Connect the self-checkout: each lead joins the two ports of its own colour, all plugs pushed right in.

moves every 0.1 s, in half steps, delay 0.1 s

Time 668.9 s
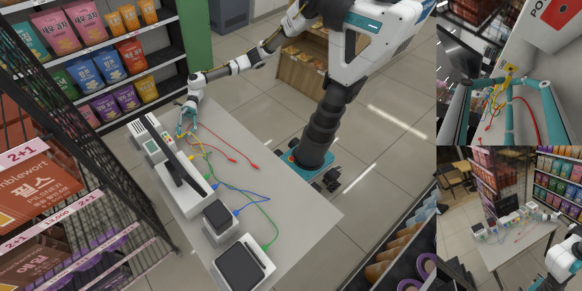C553 R445691409480508402506600507006t500485697i505503696m495504696e543660512

R492496491501500503500t500538482i481473485m514476489
R489496487t500535484
R489496482
R497496482i482472485
R503496479
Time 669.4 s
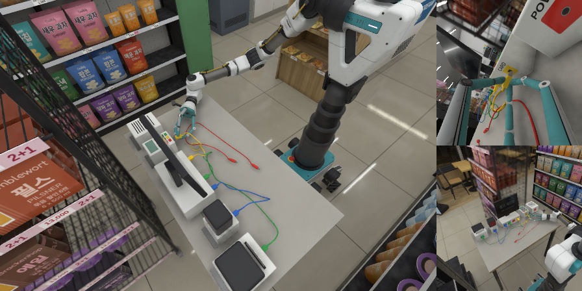C553 R443691408480508402505600507005t500485697i504503696m495503696e541660510

R508496477
R508496477500498500500
R503496483500492500500i483472486m513476490
R495496493500484500500
R488498500500478500500
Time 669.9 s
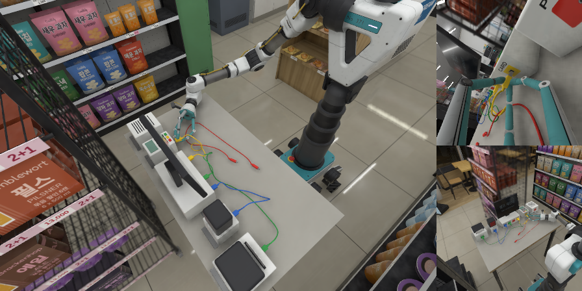C553 R444691404482508402505600507005t500485697i505503696m495503696e540660508

R486498501500474500500m512475489
R480500503500478500500t500533486i469481480m531482480
R479500504502484501500
R483502502
R488502500503496499500
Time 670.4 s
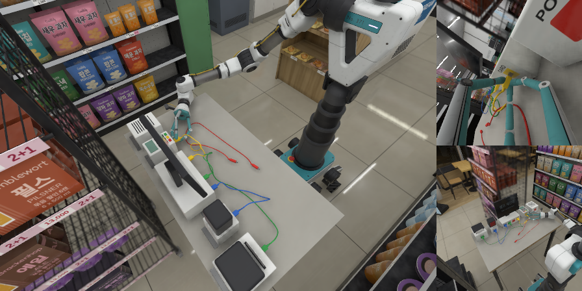C553 R442691404496507400504600507005t500485697i504504696m496504696e529655500

hold
hold
hold
hold
R495502497t500540481i461475472m538476473
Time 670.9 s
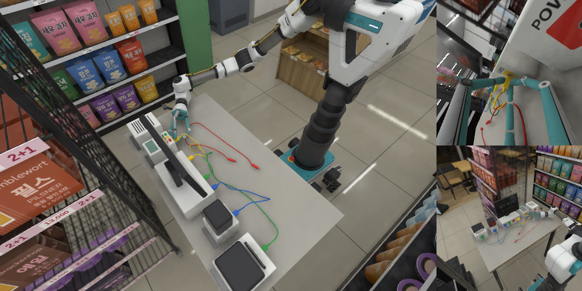C553 R441691404498507400503600507005t500485697i504504696m497504695e527654498

R493502496t500542480i459473470m540475471
R490502494t500542479i458474469
R486502492
R484502491m540474470
R484502491t500541480
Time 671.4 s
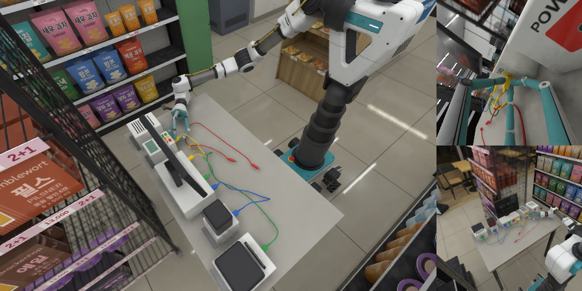C553 R440691404499507400503600507004t500487696i503504695m497505695e526653497

R486504492
R488506498
R489508496
R491508495
R492506493
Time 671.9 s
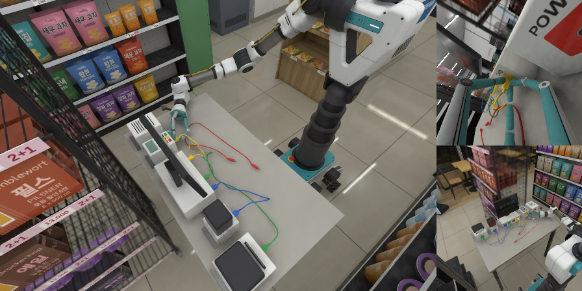C553 R440691403499507400503600507004t500486696i503504695m496504695e525653495

R493504492
R492502493
R491500495t500542480
hold
hold
hold
